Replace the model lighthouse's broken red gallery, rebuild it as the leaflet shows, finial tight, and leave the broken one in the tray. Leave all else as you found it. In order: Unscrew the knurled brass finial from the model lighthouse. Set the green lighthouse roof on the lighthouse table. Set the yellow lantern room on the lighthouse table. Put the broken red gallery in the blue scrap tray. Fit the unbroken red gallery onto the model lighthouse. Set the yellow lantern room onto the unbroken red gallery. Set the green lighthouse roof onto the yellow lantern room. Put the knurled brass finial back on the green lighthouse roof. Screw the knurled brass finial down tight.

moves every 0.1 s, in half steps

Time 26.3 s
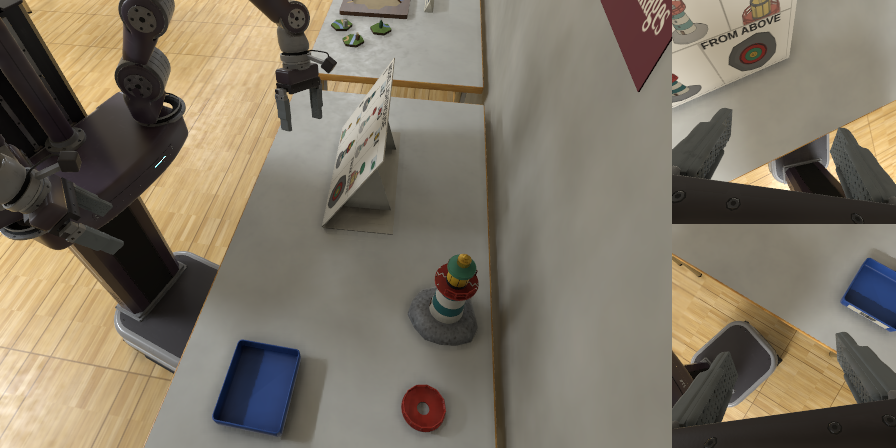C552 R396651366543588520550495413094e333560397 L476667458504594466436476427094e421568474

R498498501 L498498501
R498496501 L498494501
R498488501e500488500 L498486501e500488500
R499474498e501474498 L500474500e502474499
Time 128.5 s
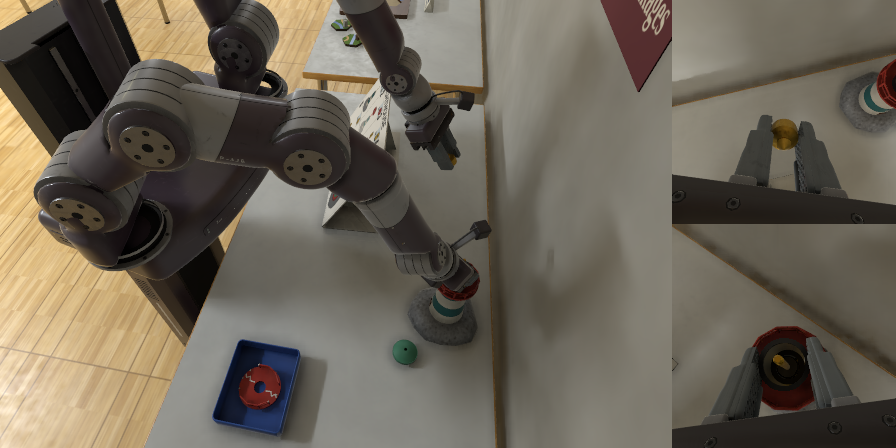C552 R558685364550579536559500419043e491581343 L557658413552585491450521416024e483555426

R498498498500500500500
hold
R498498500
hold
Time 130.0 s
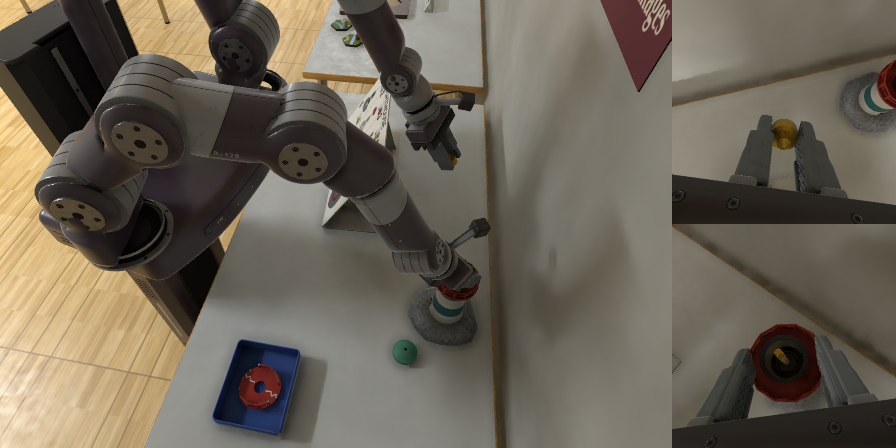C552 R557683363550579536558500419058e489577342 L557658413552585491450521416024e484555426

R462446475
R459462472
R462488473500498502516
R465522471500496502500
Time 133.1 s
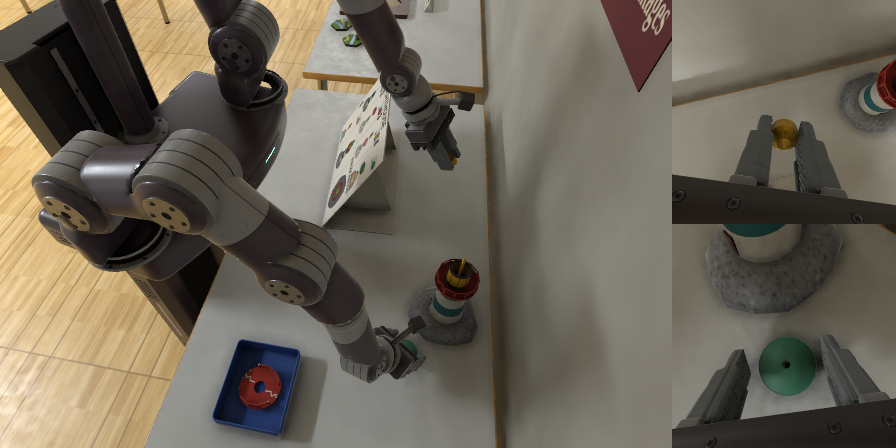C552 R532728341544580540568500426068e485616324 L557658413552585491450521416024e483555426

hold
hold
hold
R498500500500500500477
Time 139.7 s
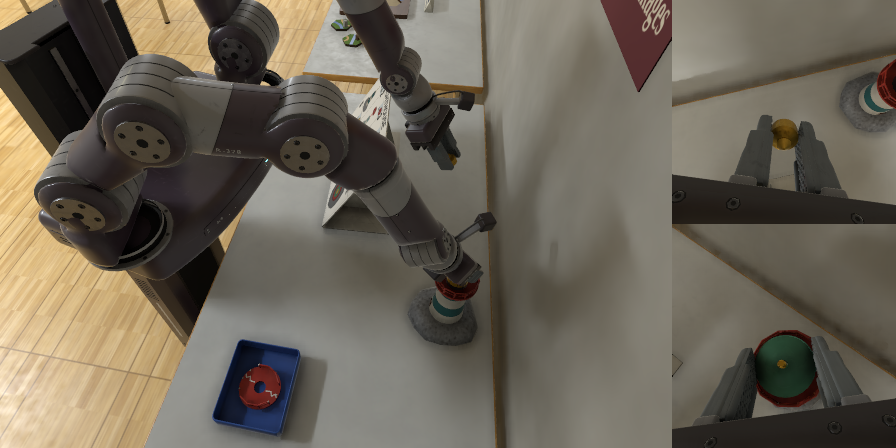C552 R558681364548580534558500419052e490577343 L557658413552585491450521416024e484555426

hold
R496498501502498500516
hold
R498498498500500500500
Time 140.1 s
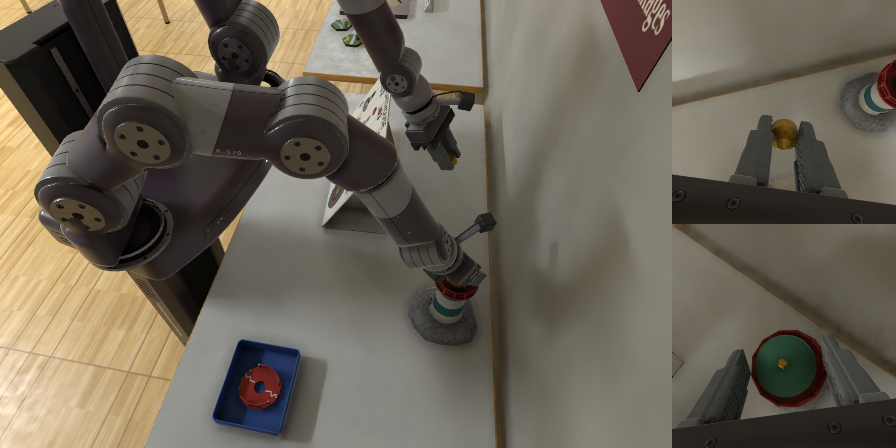C552 R558681364548580535559500419068e490577343 L557658413552585491450521416024e484555426

hold
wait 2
R489482494 L498500480501502506500
R479464486e491484496 L497502456501504514500e521502481
R468446474500502500500e484482493 L497506431502508520500e538498467
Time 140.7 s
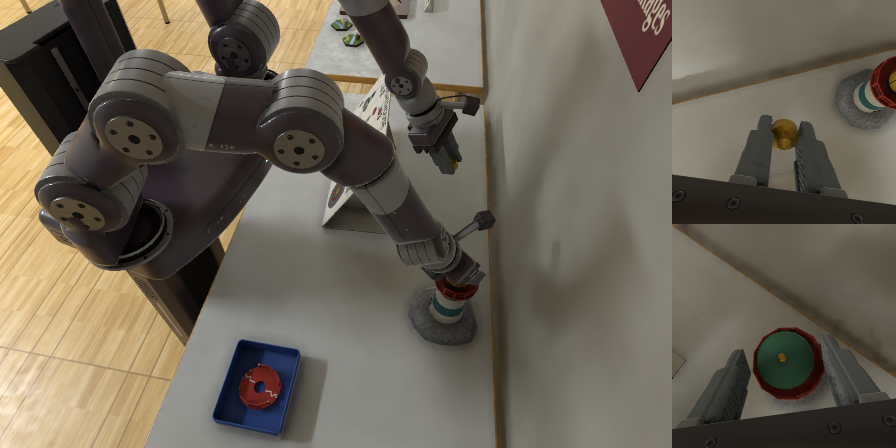C552 R556678362548580535558500419068e488574342 L557658409547588490448519417024e485555425

R457438462500504500500 L497508411503510526500
R451446445500510502500 L497510398504512530500
R450462431498514502500 L496508395504512530500
R449480417499518504500 L498508396506514529500
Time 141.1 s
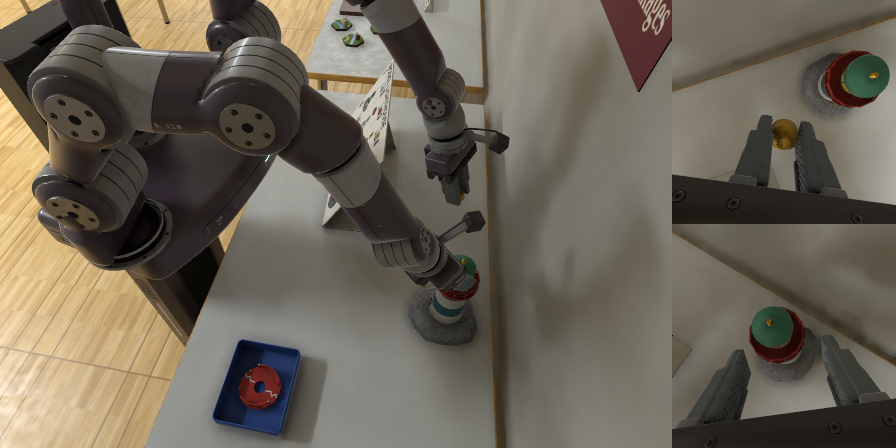C552 R548667351551580531553500415068e478563337 L558661388526596491438510422024e496558414

R448490409499522504500 L499508400510516529500
R448496409499524504500 L498508406512518526500
R447496407499526504500 L498510416511516522500
R445494407499524504500 L497520439508510517500
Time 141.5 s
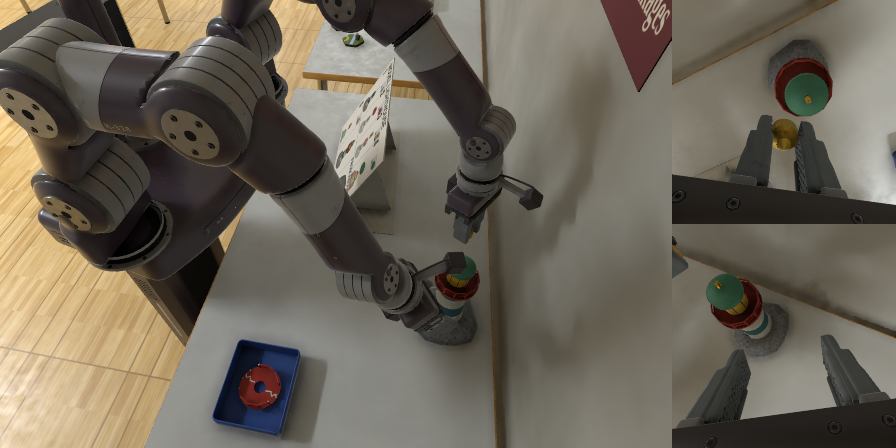C552 R537665331553582522537501407068e470558329 L558664368506600498428503431024e506567400

R446494409497524505500 L498528462504504509500
R451494412497524505500 L498530480501500504500
R455496422499522504500 L498528492498498502500
R465496440498516502500 L500516498498498500500
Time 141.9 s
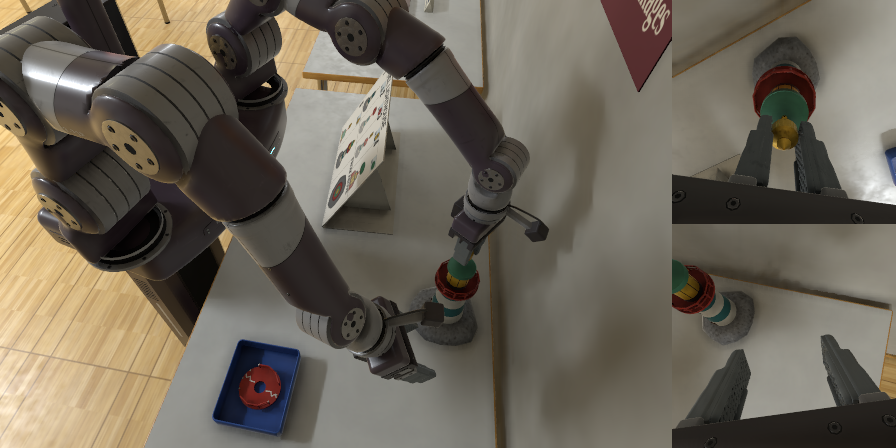C552 R527664312554583512521501402068e464555321 L558670362500600500427500431024e509574395

R477498460498510502500 L498504502
R488498480498506502500e509490484 Le512484491
Re512490491 Le512486491
hold
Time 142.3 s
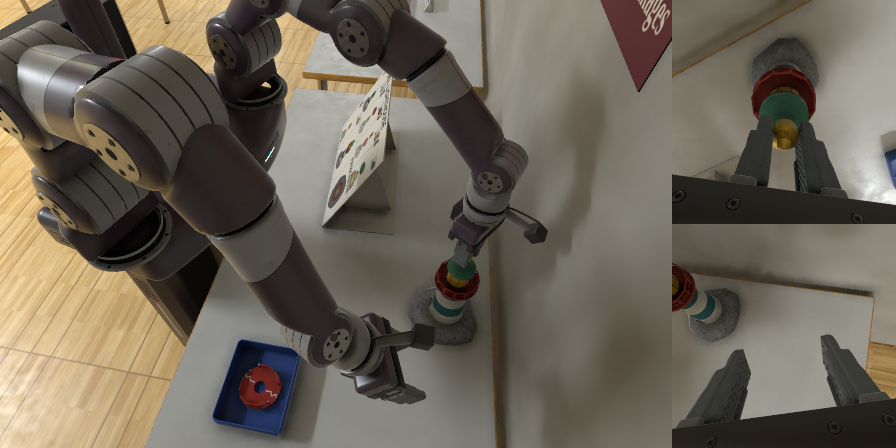C552 R524664306554584509516501401068e463554318 L558671362500600500427500431024e510574394

hold
R497498503 Le509494496
Le509494494
R497498503 L497498503
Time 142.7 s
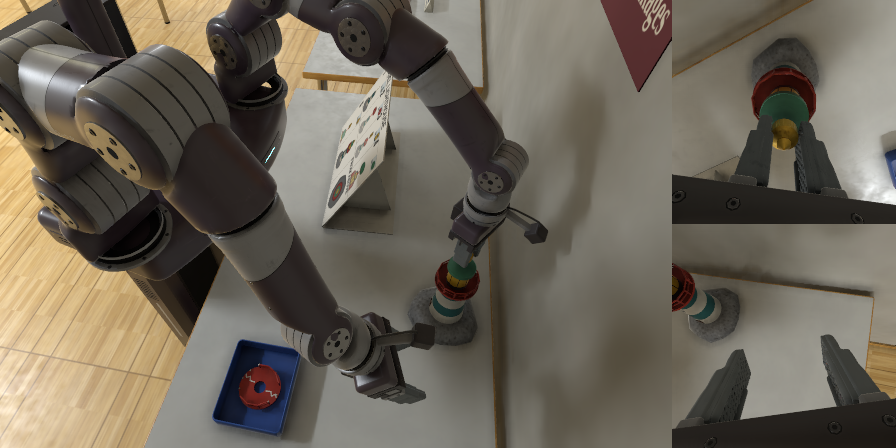C552 R524664306554584509516500401068e463554318 L558671362500600500427500431024e510574394

R497498505 L497498505
hold
hold
hold
L498500500
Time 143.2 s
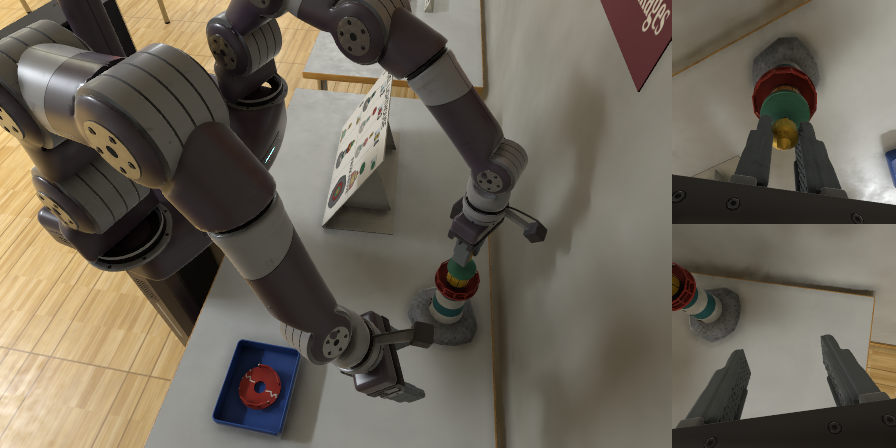C552 R524664307554584509516500401068e463553318 L558671362500600500427500431024e510574395

L500504498500498500500
L500506498
L498508500
L498506502
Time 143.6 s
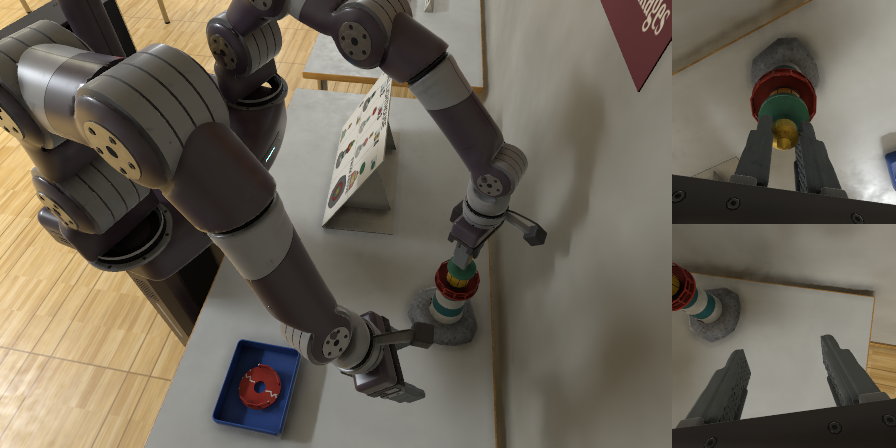C552 R524664306554584509516501401068e463553318 L558673362500600500428500431024e510575394

R498498502 L498506502
L498508502
L498508500
L498506500
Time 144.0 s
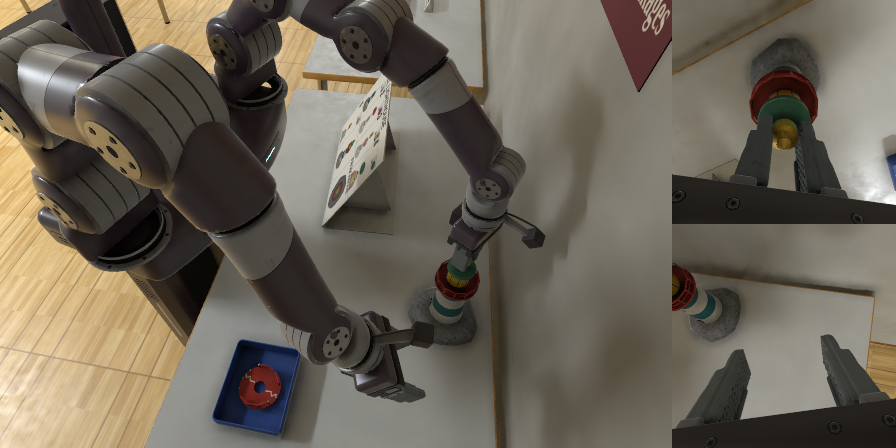C552 R524664307554584509516500401068e463553318 L558674362500600500428500431024e511576394

L498498502
hold
hold
hold
hold
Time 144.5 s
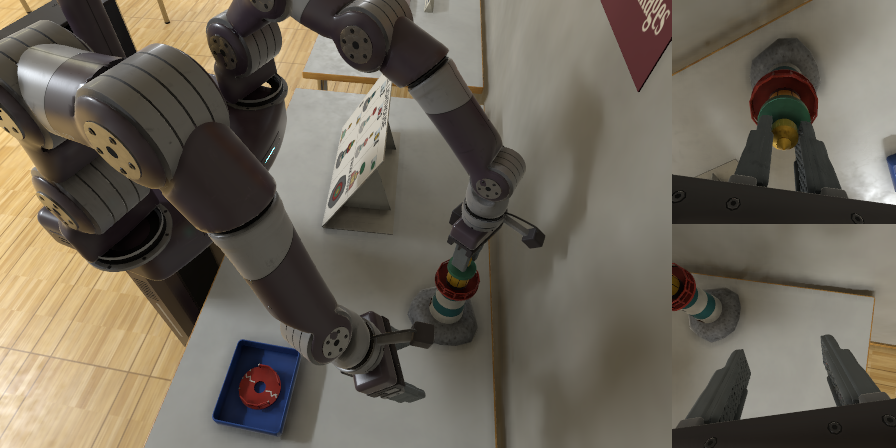C552 R524664306554584509516501401068e463554318 L558674362500600500428500431024e511576394

hold
Re500502500 L498498502500544500500e507494494
L498498502500588502500
L498498502500600502500
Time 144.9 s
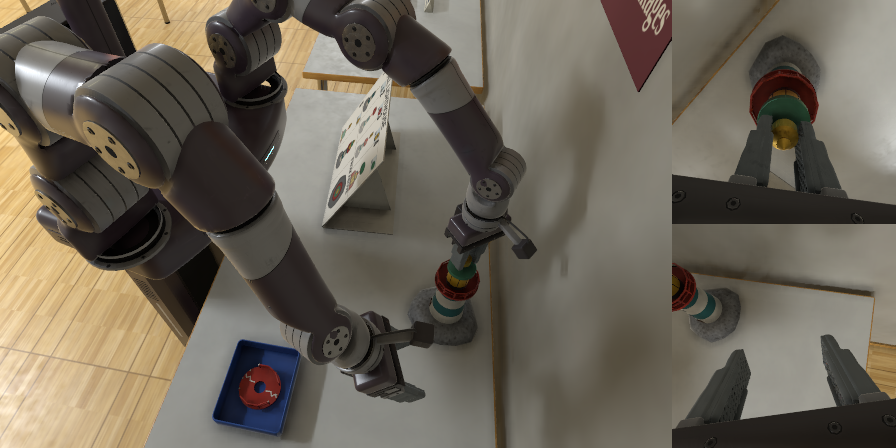C552 R524664307554584509516500401068e463554318 L558675362500600500406500467024e512575393

L498498502500602500500
L498498502500602500500
L498498502500602502500
L498498502500602502500
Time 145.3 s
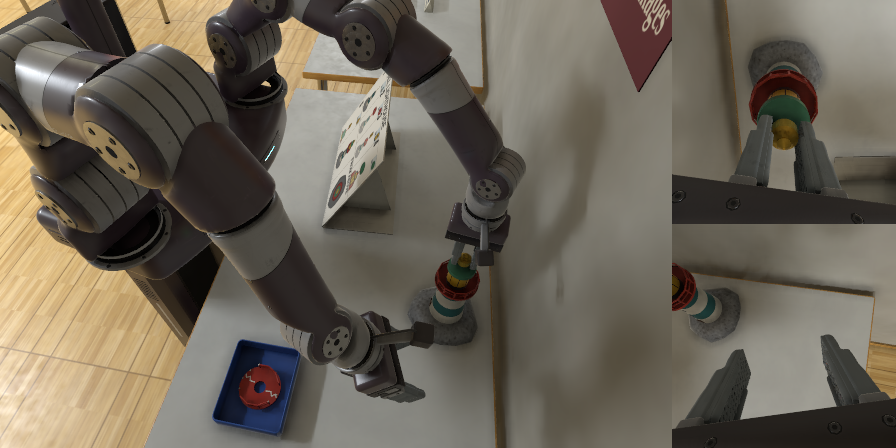C552 R524664307554584509516501401068e463554318 L558675362500600500409500543024e512575393

L498498502500602502500
L498498502500602502500
L498498502500602502500
L498500502500602502500
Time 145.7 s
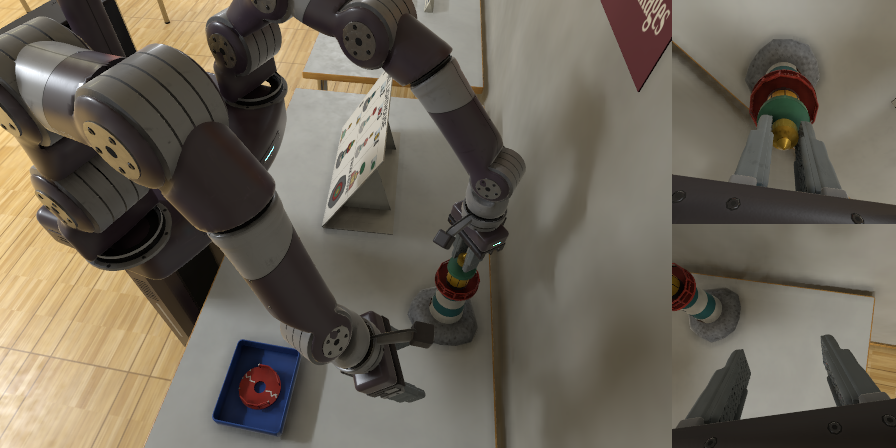C552 R524664307554584509516500401068e463554318 L558675362500600500466500594024e512574393

L498500502500602502500
L498500502500602500500
L498500502500602500500
L498500502500602502500
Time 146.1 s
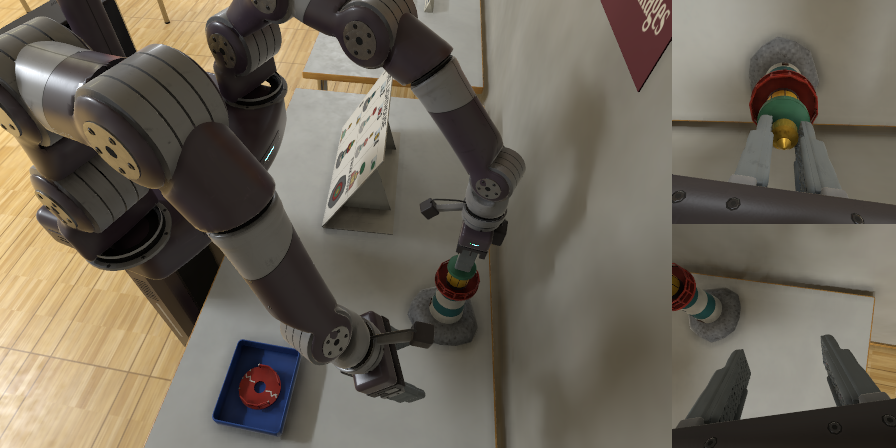C552 R524664307554584509516501401068e463554318 L558675362500600500533500595024e512574393

L498500500500602502500e500508500
L498500500500602500500
L498500500500602500500
L498500500500602500500
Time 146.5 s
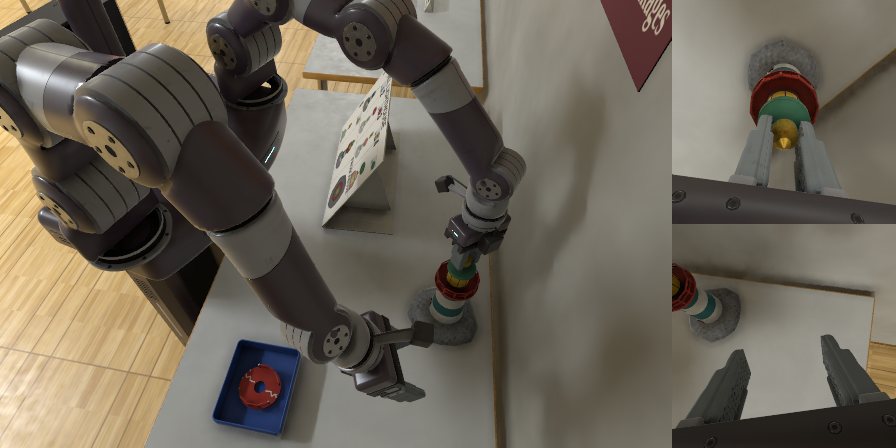C552 R524664307554584509516500401068e463554319 L558675362500600500594500535024e512575393

L498500500500602500500
L498500500500602500500
L498500500500604502500
L498500500500602502500
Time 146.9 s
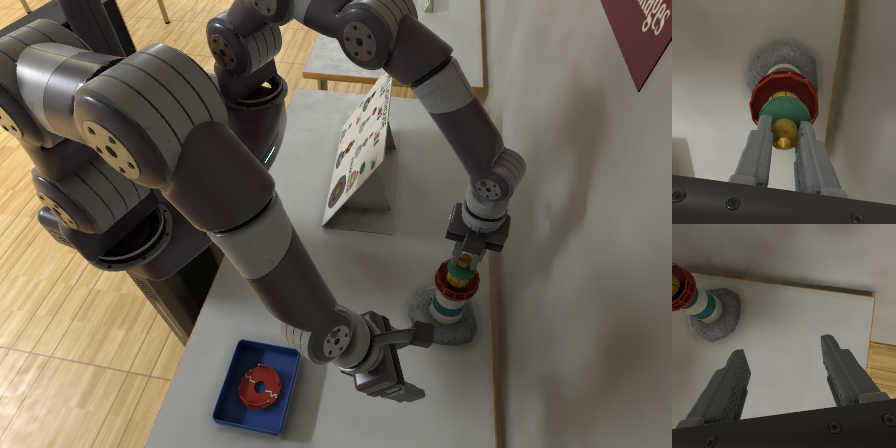C552 R524664307554584509516500401068e463554319 L558675362500600500594500467024e512575393

L498500500498602500500
L498500500498602500500
Re504500499 L498500500500600500500e498508502
L498500500500602500500
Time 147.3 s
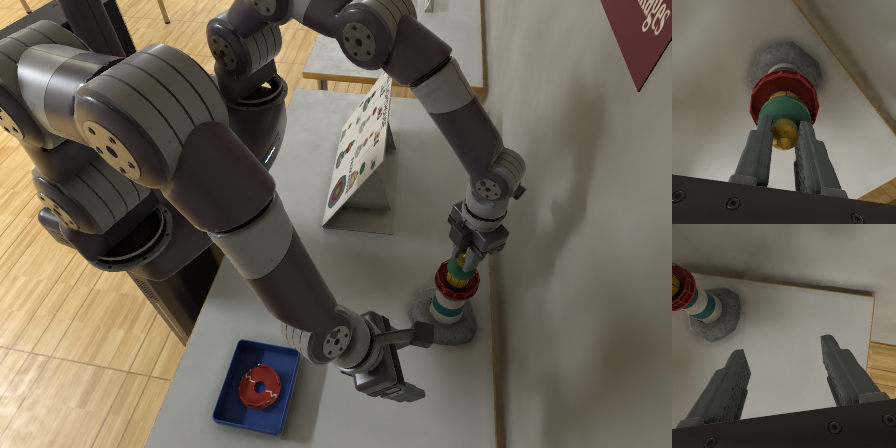C552 R524664307554584509516500401068e463554318 L558675362500600500536500407024e512575393

L498500500500604502500
L498500500500602502500
L498500500500594500500
L498500502500560500500
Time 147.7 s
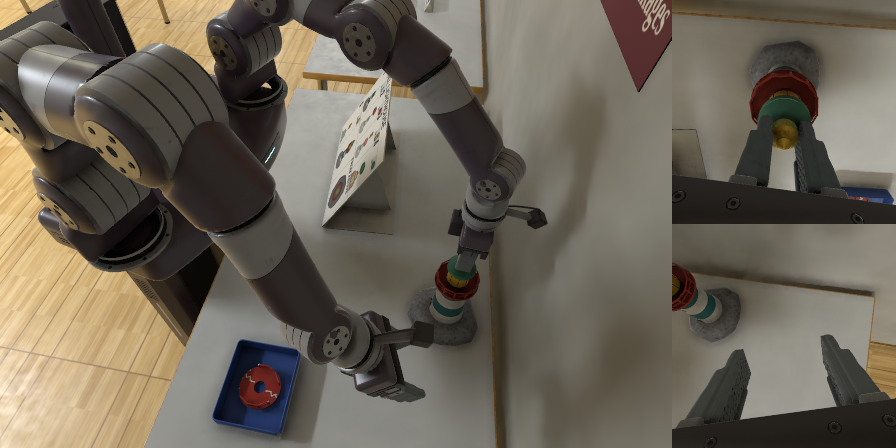C552 R524664307554584509516500401068e463554318 L558675362500600500465500406024e512575393

hold
hold
hold
L498500500500500500510
hold
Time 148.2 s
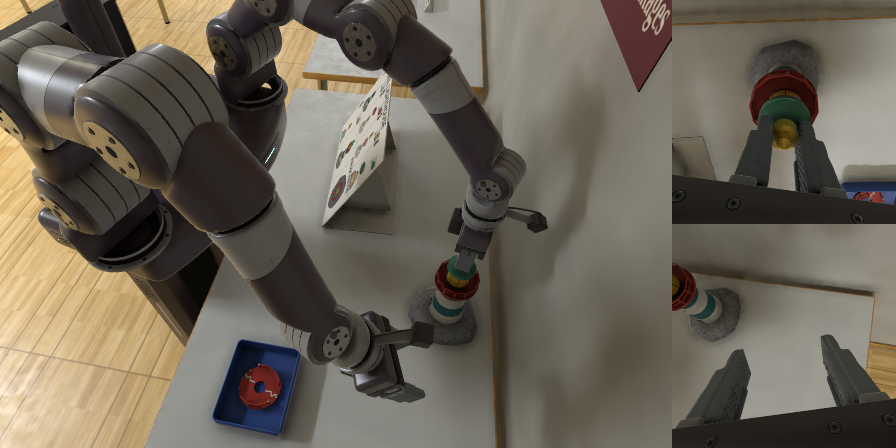C552 R524664307554584509516500401068e463554318 L558675362500600500461500408034e512575393

L498498502
hold
L498498502500474500500
L498498500500432500500
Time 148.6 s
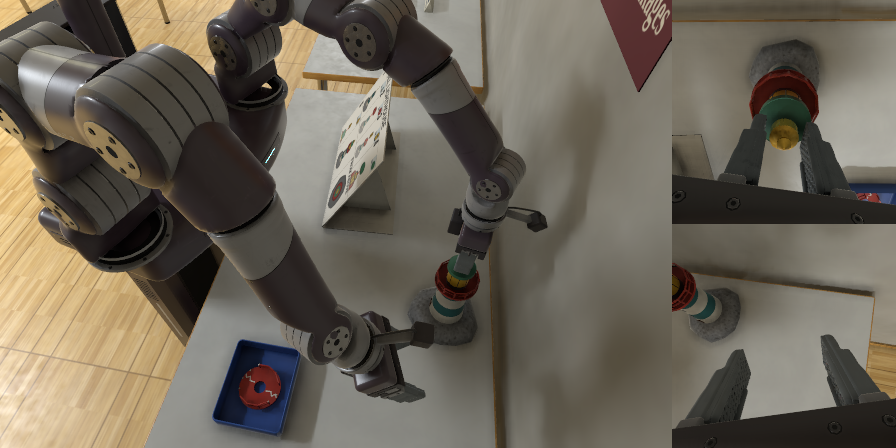C552 R524664307554584509516500401068e463554318 L558675362500600500469500405034e512575393

L498498500500402498500
L498498502500394498500
L498498502500394500500
L498498502500394500500
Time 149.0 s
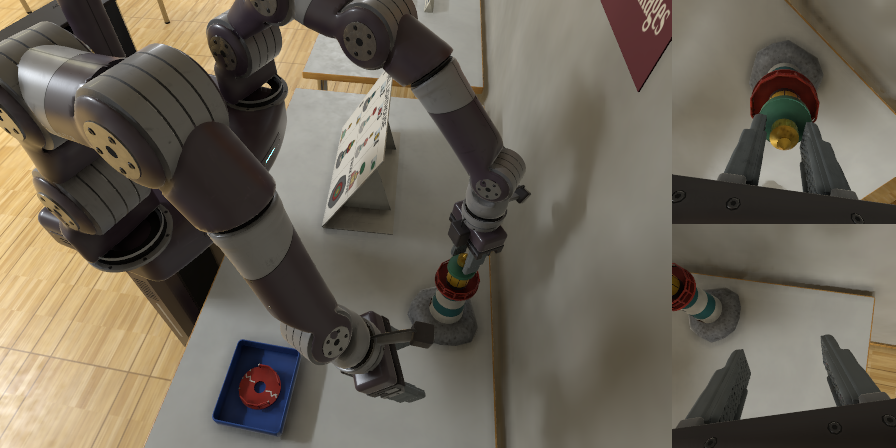C552 R524664307554584509516500401068e463554318 L558675362500600500534500406034e512575393

L498498500500392498500
L498498500500394498500
L498498502500394500500
L498498502500394500500
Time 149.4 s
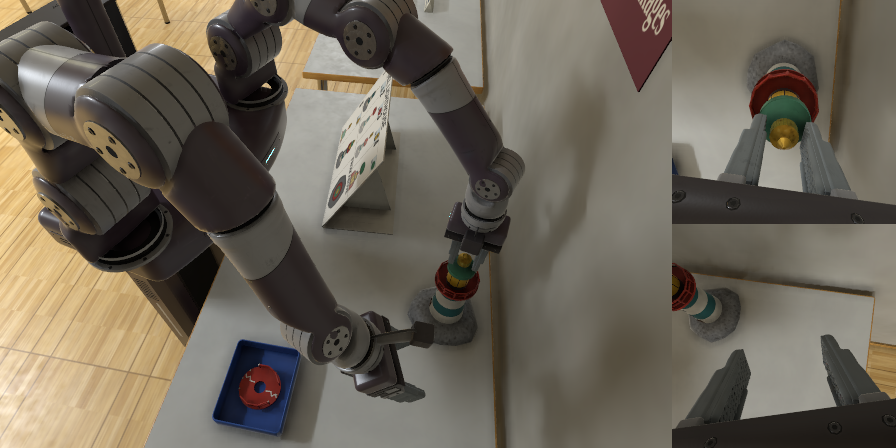C552 R524664307554584509516500401068e463554318 L558675362500600500596500471034e512574393

L498498502500394500500
L498498500500394500500
L498500500500394500500
L498498502500394500500
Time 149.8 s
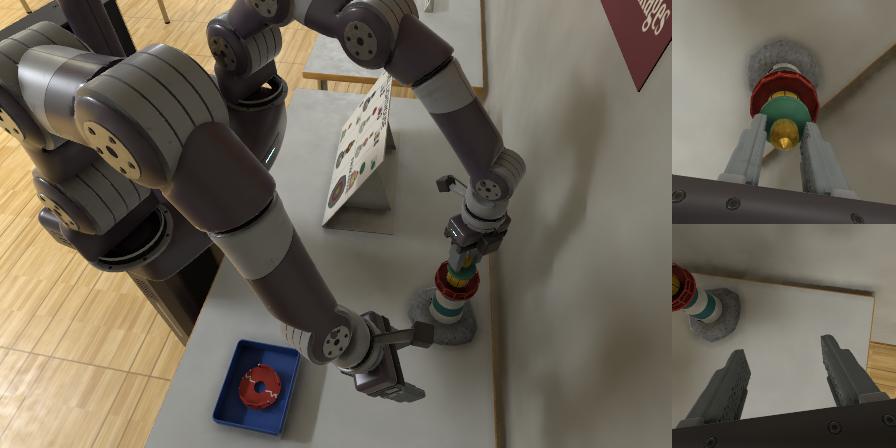C552 R524664307554584509516500401068e463554318 L558675362500600500592500540034e512574393

L498498502500394500500
L498498500500394498500
L498498500500392498500
L498498502500392500500
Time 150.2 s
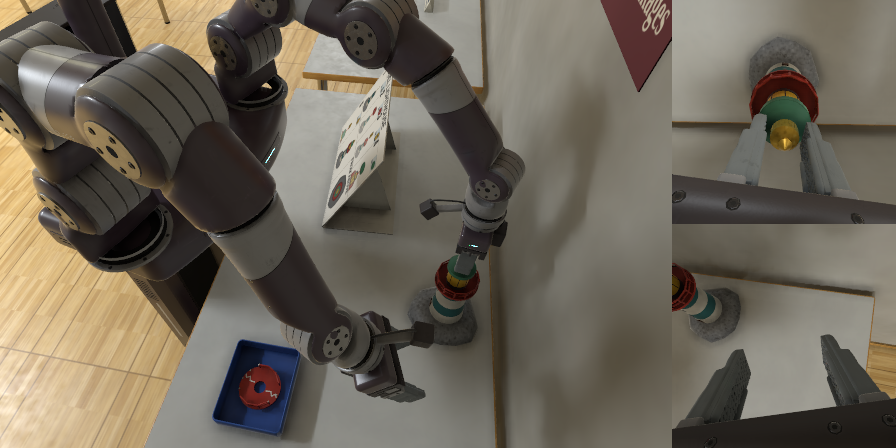C552 R524664307554584509516500401068e463554318 L558675362500600500524500597034e512574393

L498498502500394500500
L498498502500394500500
L498498502500394500500
L498498502500394498500
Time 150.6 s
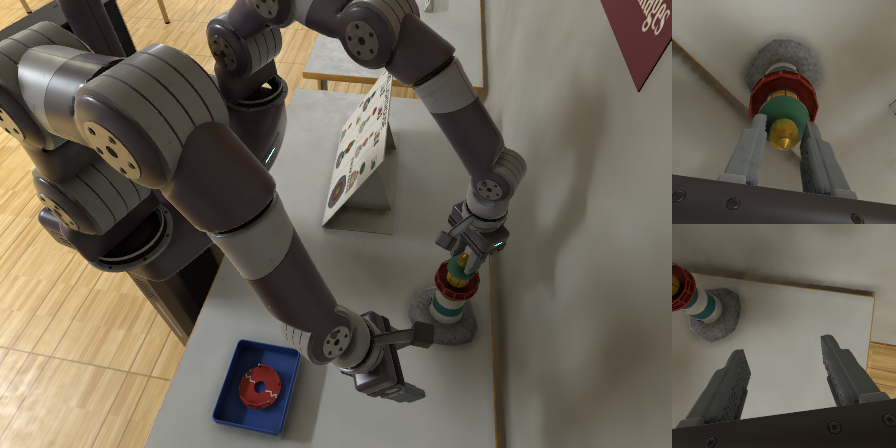C552 R524664307554584509516500401068e463554318 L558675362499600500445499584034e513574393

L498498500500394498500
L496498501500394500500
L498498502500392500500
L498498502500394498500
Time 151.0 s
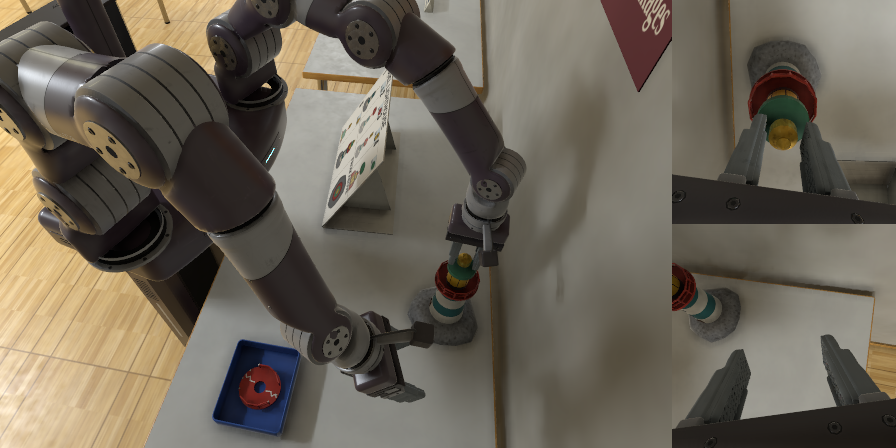C552 R524664307554584509516500401068e463554318 L558675362499600500404499527034e513574393

L498498500500418498500
L498498500500462500500
hold
L498498502500500500500
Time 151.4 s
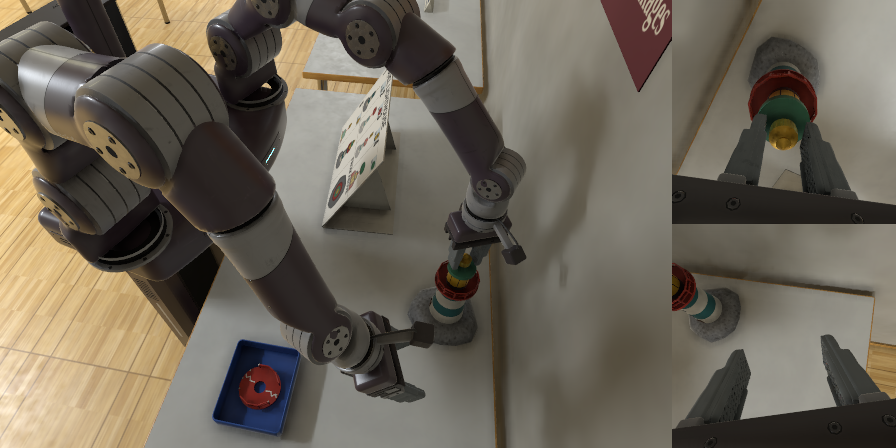C552 R524664307554584509516500401068e463554318 L558675362499600500402499480034e513574393

L498498502500500500484
hold
hold
hold
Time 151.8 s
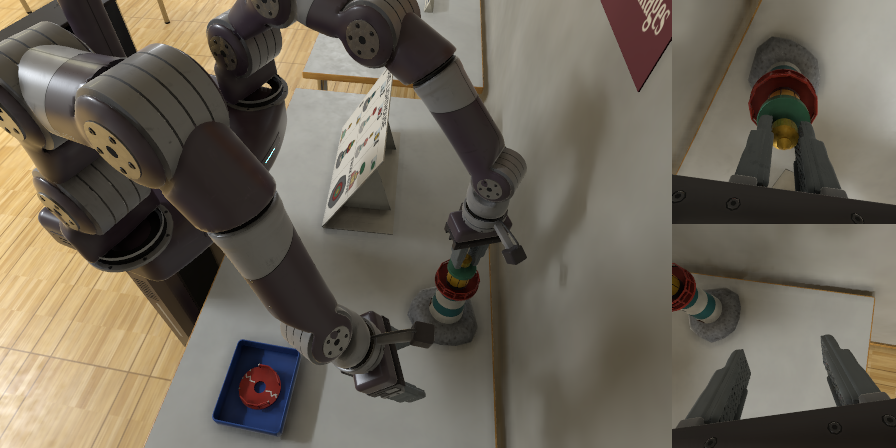C552 R524664307554584509516500401068e463554318 L558675362499600500402499480024e513574393

L498498500500524498500
L498498500500568500500
L498498500500598500500
L498498500500606500500
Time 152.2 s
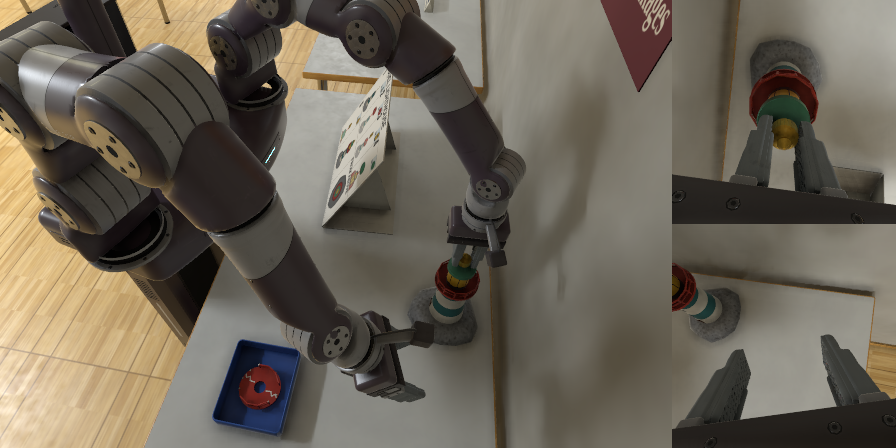C552 R524664307554584509516500401068e463554318 L558675362500600500401500514024e513573392

L498498500500606500500
L498498500500606502500
L498498500500606502500
L498498500498606502500
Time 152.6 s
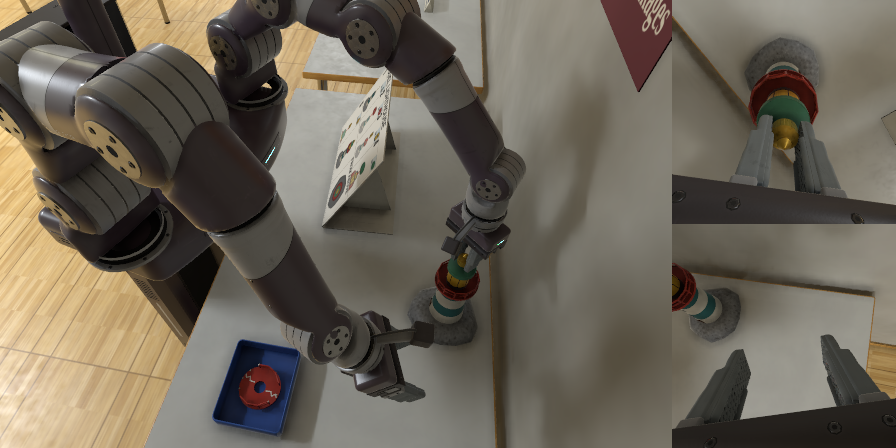C552 R524664307554584509516500401068e463554318 L558675362500600500450500587024e513573392

L498498500500608502500
L498498500500608500500
L498498502500606500500
L498498502500606500500
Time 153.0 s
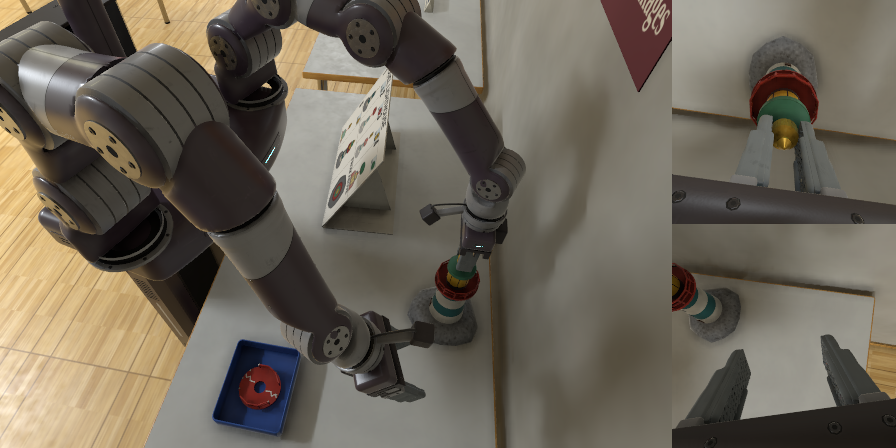C552 R524664307554584509516500401068e463554318 L558675362500600500530500595024e513573392

L498498502500606500500
L498500500500606502500
L498500500500606502500
L498500502500608500500
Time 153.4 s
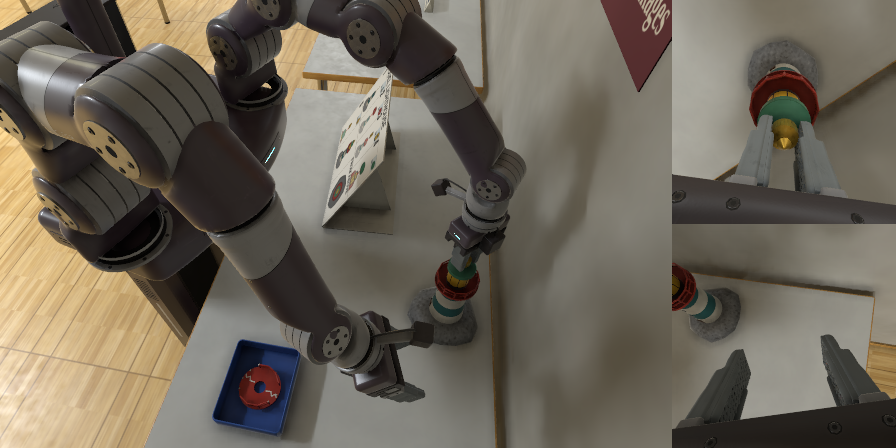C552 R524664307554584509516500401068e463554318 L558675362500600500585500553024e513573392

L498500502498608500500
L498500502500606502500
L498500502500606500500
L498500502500606500500
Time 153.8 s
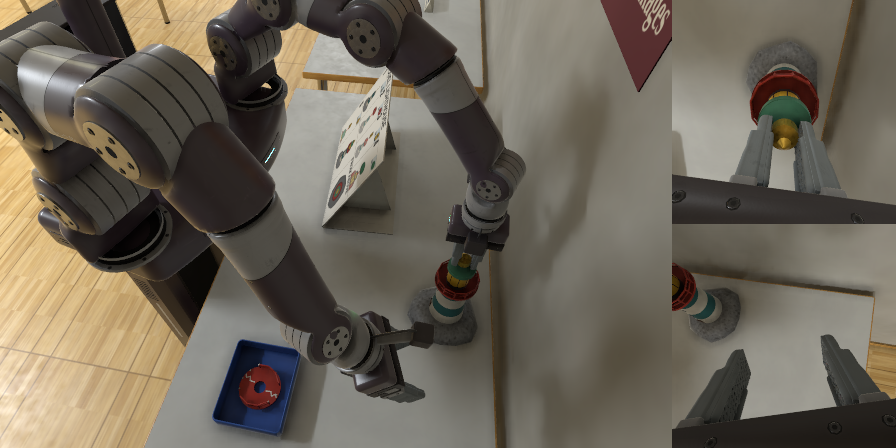C552 R524664307554584509516501401068e463554318 L558675362500600500594500465024e513573392

L498500502500606500500
L498500502500608500500
L498500502500606502500
L498500502500606502500
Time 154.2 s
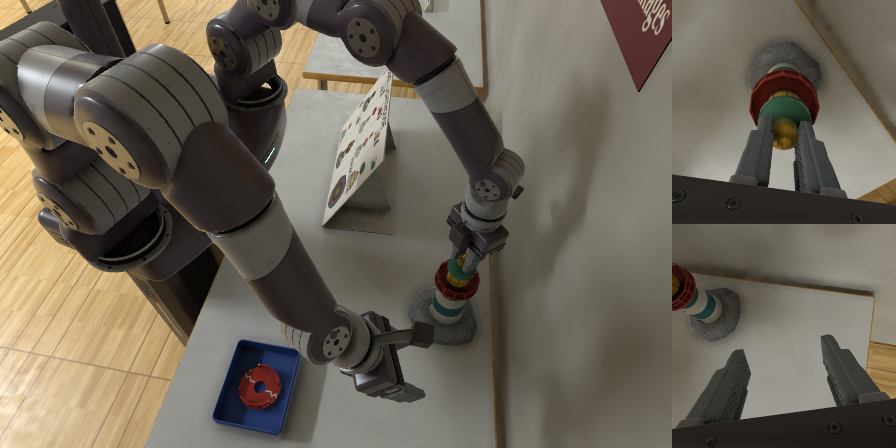C552 R524664307554584509516500401068e463554318 L558675362500600500548500412024e513573392

L498500502500606500500
L498500502500608500500
L498500502500582500500
L498500500500538500500
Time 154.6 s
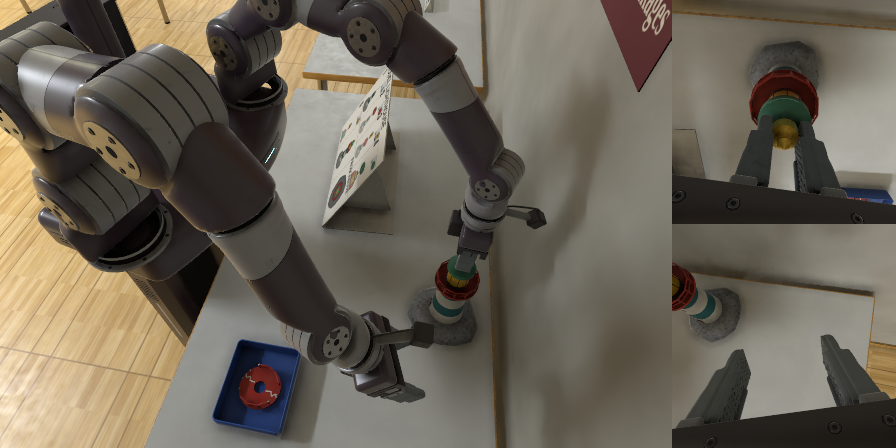C552 R524664307554584509516500401068e463554318 L558675362500600500466500406024e513573392

hold
hold
hold
L498498502500500500510
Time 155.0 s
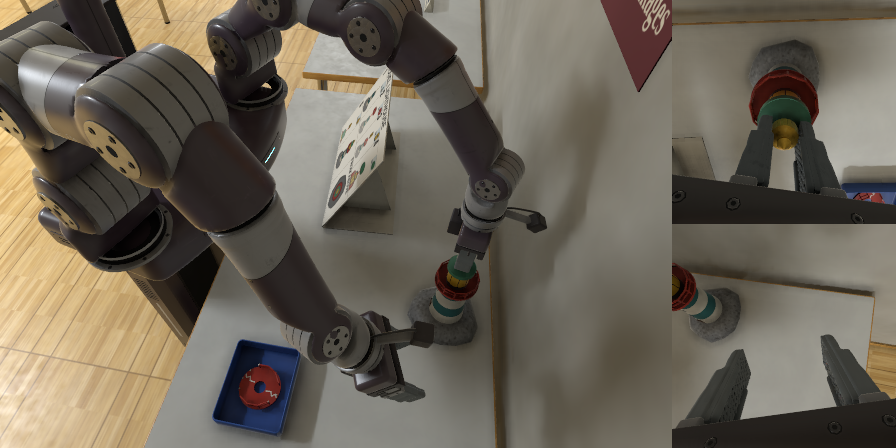C552 R524664307554584509516500401068e463554318 L558675362500600500462500408028e513573392

hold
hold
hold
L498498500500474500500
L498498500500432500500
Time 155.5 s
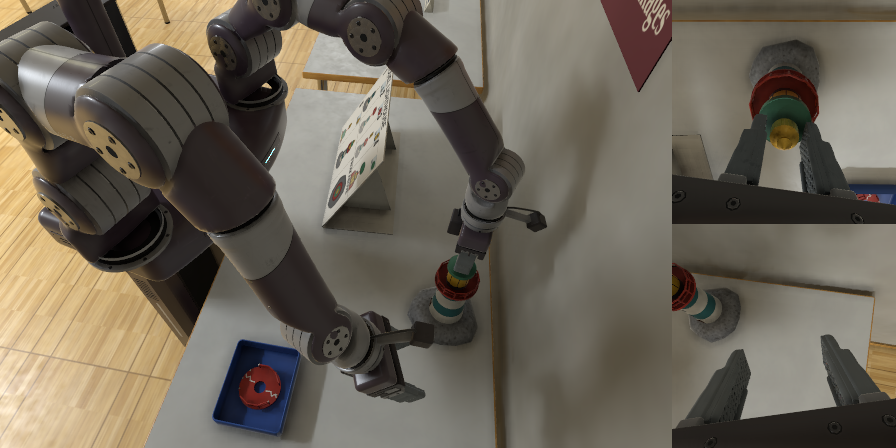C552 R524664307554584509516500401068e463554318 L558675362500600500469500405034e513573392

L498498500500404500500
L498498502500394500500
L498498502500394498500
L498498502500394498500
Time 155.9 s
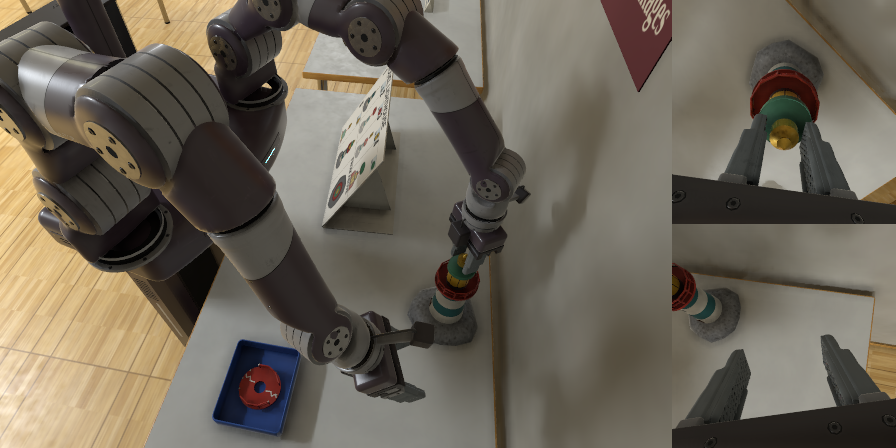C552 R524664307554584509516501401068e463554318 L558675362500600500544500410034e513572392

L498498500500394500500
L498498500500392500500
L498498502500394500500
L498498502500394500500
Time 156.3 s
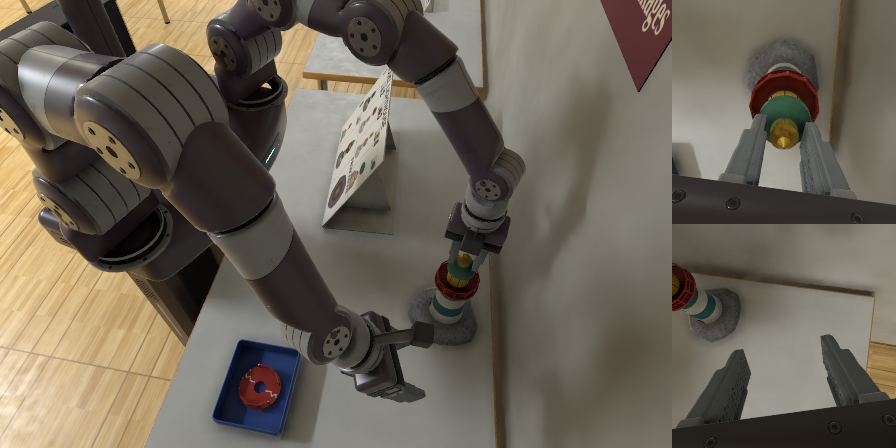C552 R524664307554584509516500401068e463554318 L558675362500600500596500471034e513572392

L498498502500394500500
L497500503500394500500
L498500502500394500500
L498498500500394500500
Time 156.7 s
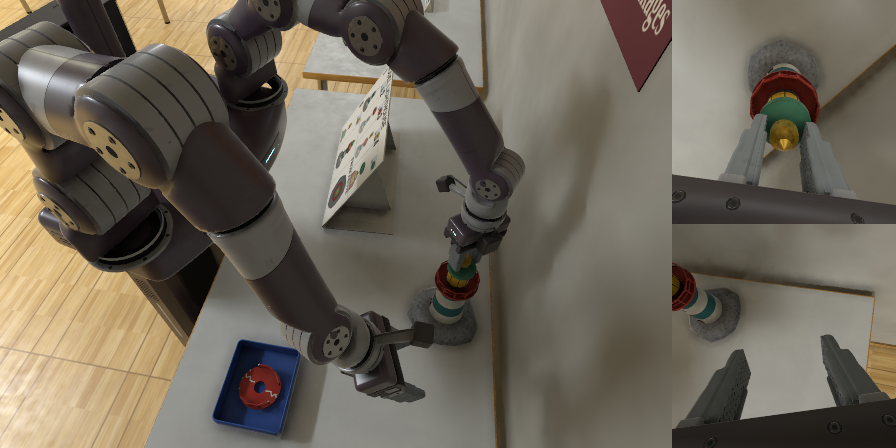C552 R524664307554584509516500401068e463554318 L558675362500600500587500549034e514572392

L498498500500394500500
L498498502500394500500
L498498502500394500500
L498498500500394500500
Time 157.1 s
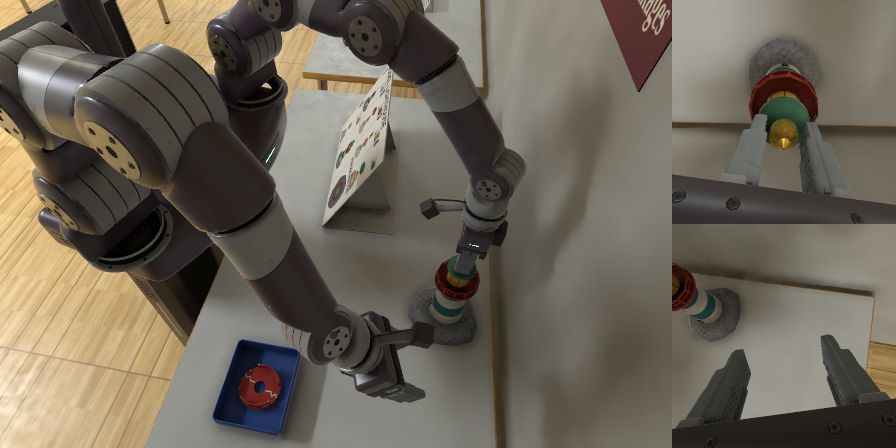C552 R524664307554584509516500401068e463554318 L558675362499600500524500597034e514572392

L498498500502394498500
L498498502502394498500
L498498502500394498500
L498498502498394500500
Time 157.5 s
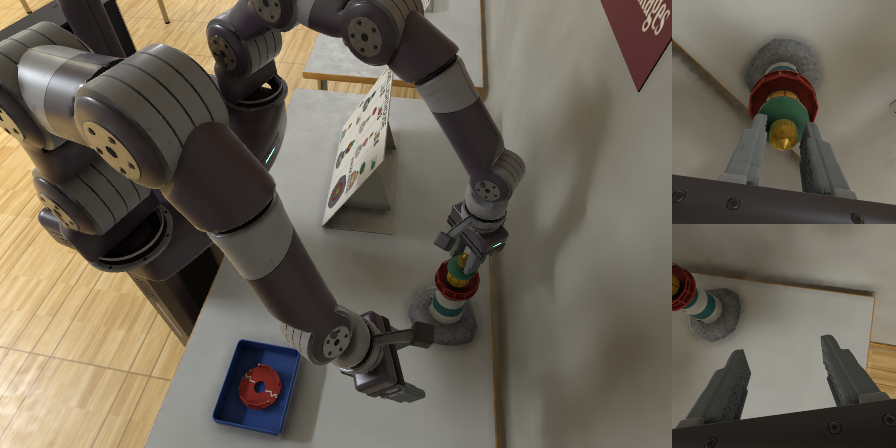C552 R524664307554584509516501401068e463554318 L558675362500600501446500584034e514572392

L498498500500394500500
L498498500500392498500
L498498502500394498500
L498498502500394500500
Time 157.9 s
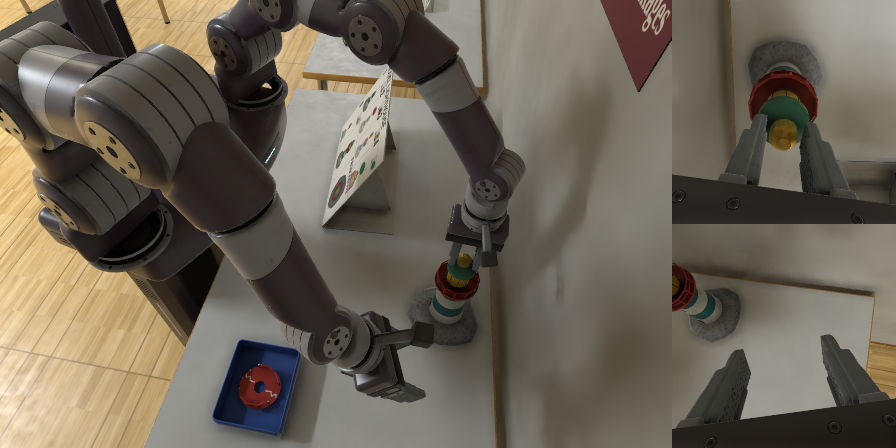C552 R524664307554584509516500401068e463554318 L558675362500600500402500518034e514572392

L498498500500418500500
L498498500500462498500
L498498502500490498500
L498498502500500500500
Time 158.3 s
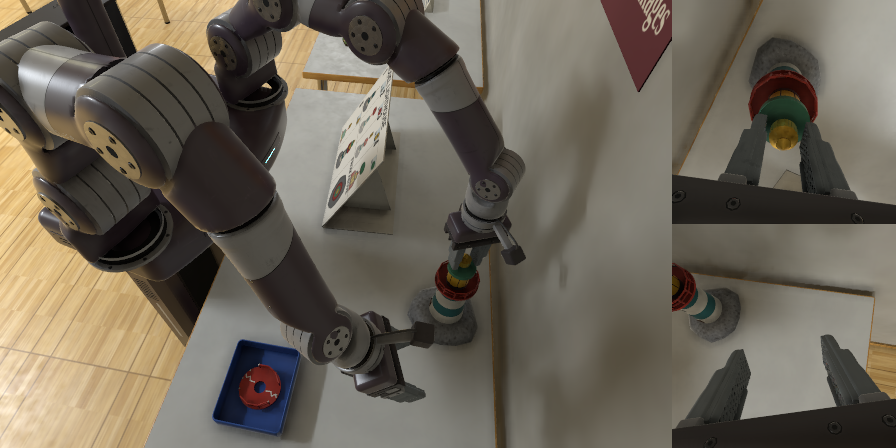C552 R524664307554584509516500401068e463554318 L558675362500600500402500480034e514572392

L498498502500502500485
hold
hold
hold
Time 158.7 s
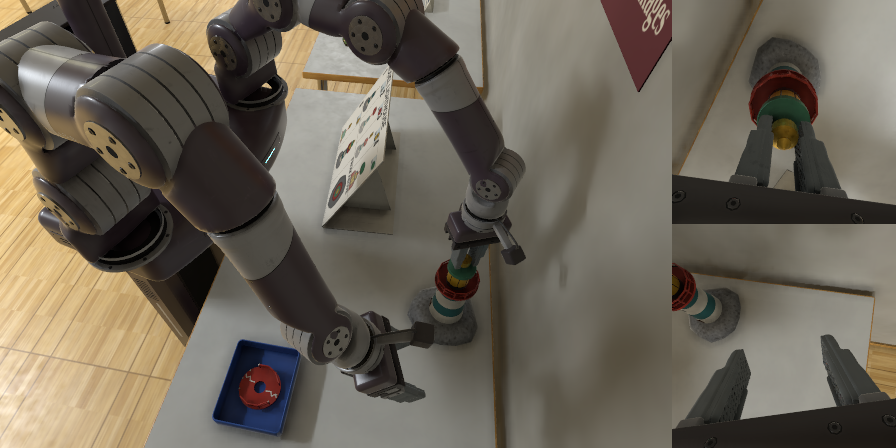C552 R524664307554584509516501401068e463554318 L558675362500600500402500481024e514572392

L498500502500524500494
L498500502500568500500
L498500502500596500500
L498500502500604502500
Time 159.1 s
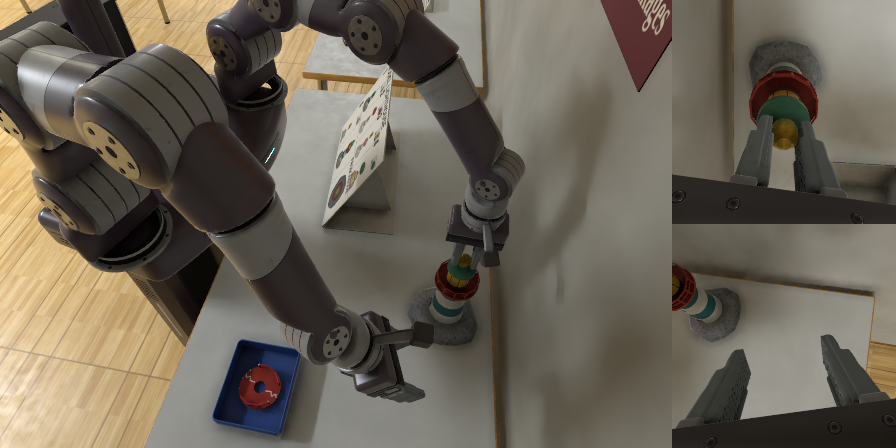C552 R524664307554584509516501401068e463554318 L558675362500600500403500524024e514572392

L498500502500606502500
L498500502500606502500
L498500502500606502500
L498500502500606500500
